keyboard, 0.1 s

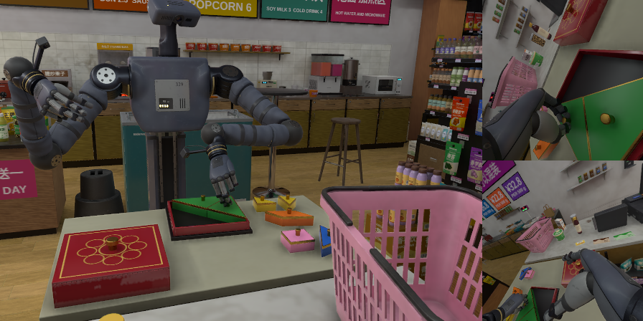R -401 139 1014, 84 50 20, 18 9 -98, 96, tips 15 -12 123, 23 106 124, 6 106 125, -10 40 66, -21 39 59. L -35 421 1123, 36 93 -4, 4 3 100, 5, tips 15 -35 124, 23 -55 125, 6 -56 125, -10 -43 55, -22 -42 51. Base. Camera 482, 0 25 97, 100 -2 0

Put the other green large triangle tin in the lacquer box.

L> x5 thumb 0 4 2 index 0 -2 1 middle 0 -2 1
